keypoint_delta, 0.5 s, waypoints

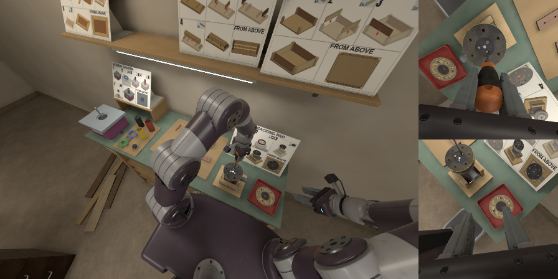R 381 595 171, -29 82 49, 87 1 50, 44. L 154 650 384, 0 100 0, -32 0 95, 33. Base. Camera 975, 0 80 61, 100 0 0

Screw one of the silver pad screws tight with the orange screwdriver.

R500500500 L502501500531500466469500536 B500500500
